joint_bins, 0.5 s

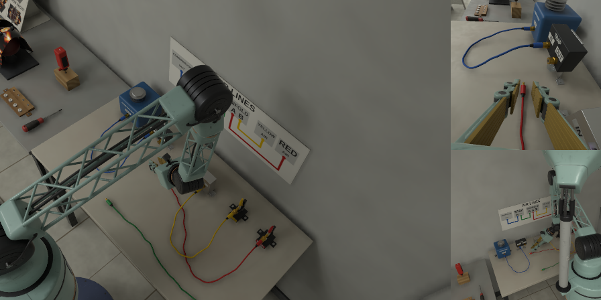R joints 12 65 122 -81 -47 -10, 672 117 890, 18 70 -69, 97 -24 0, 30. Torso joints 332. Base. Camera 46 -584 2455, 48 29 -83, 68 -72 14

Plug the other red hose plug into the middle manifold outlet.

126 134 120 117 128 131 43 128 128 128 128
